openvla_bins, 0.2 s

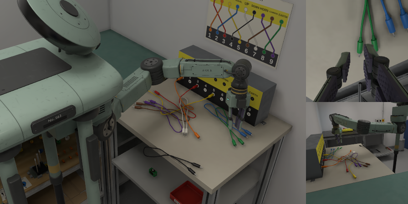R 340 95 1459, -2 90 43, 99 -5 15, 21. Base. Camera 997, 3 -82 -58

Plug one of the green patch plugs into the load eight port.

133 137 122 129 136 133 44 128 128 128
